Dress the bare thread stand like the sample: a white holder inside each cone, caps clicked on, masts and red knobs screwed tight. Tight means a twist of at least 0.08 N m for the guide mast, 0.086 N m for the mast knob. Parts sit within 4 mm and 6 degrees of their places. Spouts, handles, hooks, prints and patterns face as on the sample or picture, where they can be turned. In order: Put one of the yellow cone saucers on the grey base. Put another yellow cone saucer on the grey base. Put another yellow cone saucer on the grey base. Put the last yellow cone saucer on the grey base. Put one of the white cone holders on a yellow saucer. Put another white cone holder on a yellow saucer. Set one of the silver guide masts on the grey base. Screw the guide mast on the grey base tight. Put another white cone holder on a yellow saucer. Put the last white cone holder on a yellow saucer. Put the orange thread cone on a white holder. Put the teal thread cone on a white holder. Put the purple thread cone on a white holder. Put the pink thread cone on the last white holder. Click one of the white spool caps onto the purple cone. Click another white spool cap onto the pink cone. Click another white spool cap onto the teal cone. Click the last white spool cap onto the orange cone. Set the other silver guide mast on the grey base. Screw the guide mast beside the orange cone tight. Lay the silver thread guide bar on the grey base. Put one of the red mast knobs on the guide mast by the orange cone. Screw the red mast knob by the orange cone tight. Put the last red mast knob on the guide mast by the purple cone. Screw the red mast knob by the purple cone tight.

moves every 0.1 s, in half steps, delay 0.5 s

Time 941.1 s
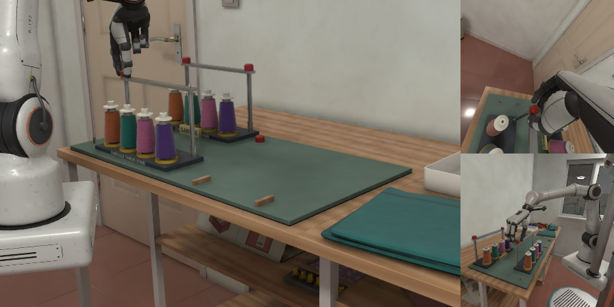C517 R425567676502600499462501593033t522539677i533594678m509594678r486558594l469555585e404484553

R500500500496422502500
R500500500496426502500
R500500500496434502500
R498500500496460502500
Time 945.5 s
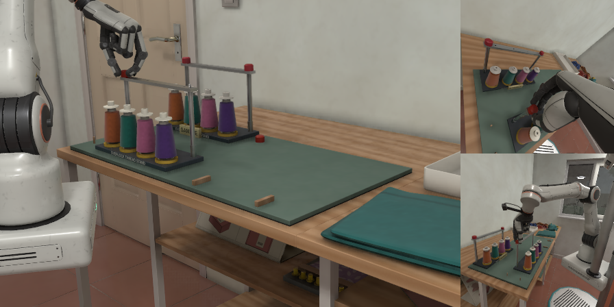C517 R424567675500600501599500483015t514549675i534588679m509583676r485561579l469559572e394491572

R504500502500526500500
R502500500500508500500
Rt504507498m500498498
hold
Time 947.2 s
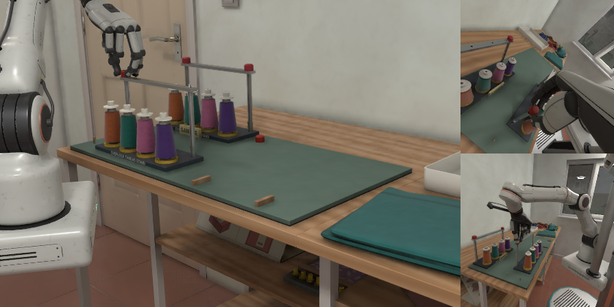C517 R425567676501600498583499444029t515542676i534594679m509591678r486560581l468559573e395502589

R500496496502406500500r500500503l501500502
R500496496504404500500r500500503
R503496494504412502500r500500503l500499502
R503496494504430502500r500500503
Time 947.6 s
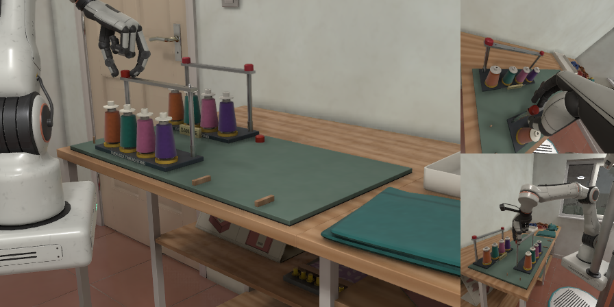C517 R425567676500600498600500498034t521539676i534595678m509593678r486557587l469557580e394491572

R502496498504444500500
R502496498504446500500l501499501
R504496496502448500500
R504496496502452500500
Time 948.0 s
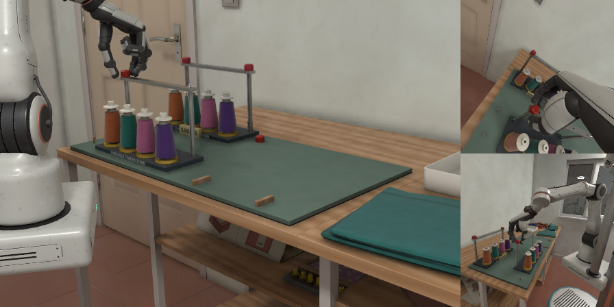C517 R424567676501600498577501564034t521539676i534594678m509594678r486557592l469557583e396483552

R504496498502452502500
R504498498502452502500
R502498498502452502500
R502498496500452502500
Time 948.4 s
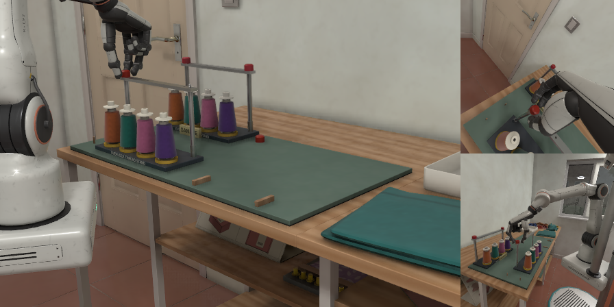C517 R424567676501600499542501591034t521539676i534594678m509594678r486557594l470556584e397482544

R502498498500448502500
R502498498500446502500
R502498500500446502500
R500498500500440502500
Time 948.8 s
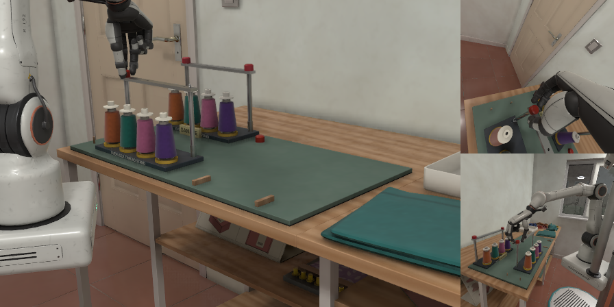C517 R425567676501600499508501600034t521539676i534594678m509594678r486557594l470555584e399482545

R500498498500430502500
R502498498500424502500
R502500500498418502500
R502500500496416504500
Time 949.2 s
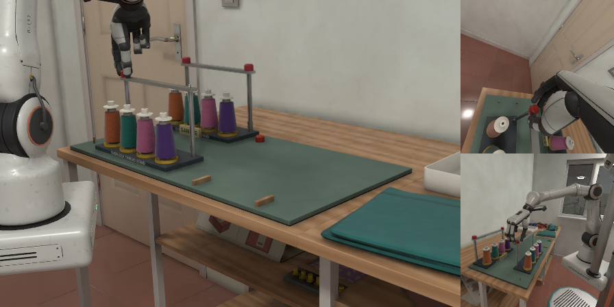C517 R425567676501600499469501595034t521539676i534594678m509594678r486557594l470555584e402483550

R500500500496416504500
R500498498498422502500
R498500498498428502500
R498500498496434502500
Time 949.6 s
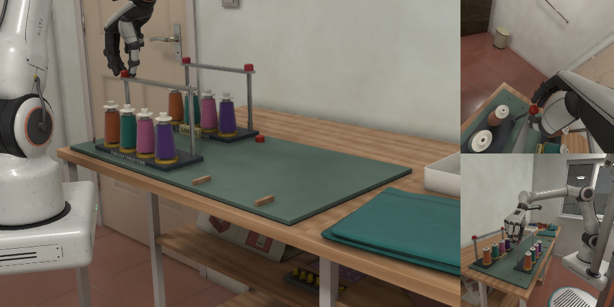C517 R425567676502600501425501566034t521539676i534594678m509594678r486557594l470555584e409487562

R498500500494452501500
hold
hold
R498498496498500500500
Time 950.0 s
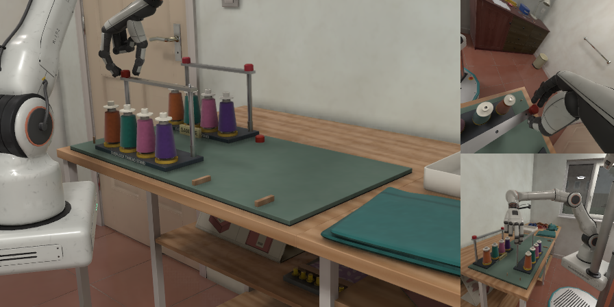C517 R426567676501600501401501512034t521539676i534594678m509594678r486557594l470555584e416498580

hold
Rm500499500
Rt500506500i500494500m500493500
R500498498500502500500t500511500i500489500m500488500
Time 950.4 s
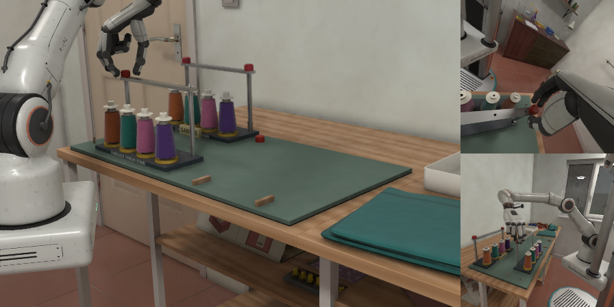C517 R425567676500600500401500485034t521539676i534594678m509594678r486557594l470555584e419508591

R500498498500506500500t500511500i500488500m500489500
R500498498500512500500t500505500i500498500m500499500
R500500496500532498500t501502499i499500499m500499498r500500499
R500500496502554498500t502505497i499498498m500497497r500500496l500501497
R500498496502570500500t502506497i499496498m500495498l501501496
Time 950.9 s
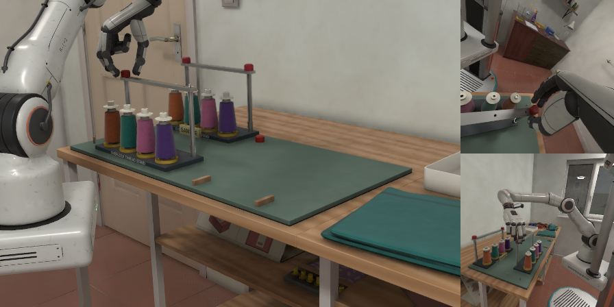C517 R425567676500600499401500485031t521540676i534592678m509592678r486557594l470555584e419508591

R500498496502580500500t502508498i499495499r500500496
R500496496504584498500r500500496l501501496
R501496494504584498500t501507499r500500496
R501496494504582498500r500501496l500501497
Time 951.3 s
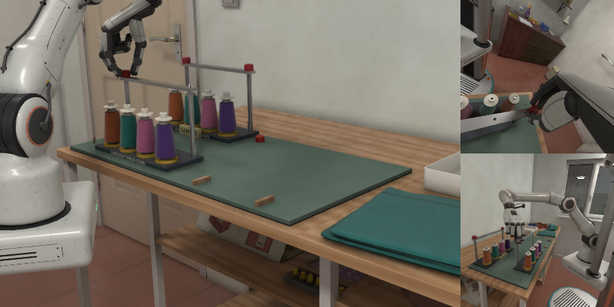C517 R425567676501600498400501497020t520546677i534587678m509587678r486557594l470555584e418505588

R500498496504578498500r500501496l500501497
R498498496504572498500
R498496496504562496500r499501496l500501497
R498498496504556496500
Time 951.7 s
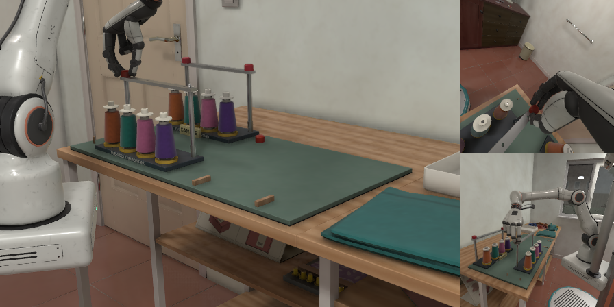C517 R425567676500600497414502551018t521546676i534586678m509585678r486557589l470557580e413493572

R498498496502554496500r499501497l500501497
R498498496502552498500
R498498496502550498500r500502499
R498498496500548498500
